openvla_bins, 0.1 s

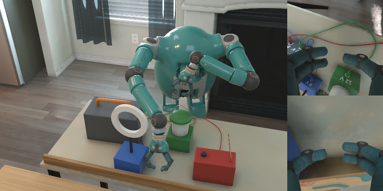R 69 345 1581, 0 98 20, 95 6 -30, 26, tips 0 -23 130, 12 20 131, -12 20 131. L 194 -7 1879, -34 81 47, 94 34 10, 25, tips 0 21 130, 12 -20 130, -12 -20 131. Base. Camera 2019, -3 -83 -56

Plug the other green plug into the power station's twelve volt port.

128 128 128 128 128 128 58 128 128 128 128 128 128 128 128 128 128 128 128 128 128 128 50 128 128 128 128 128 128 128 128 128 128 128 128
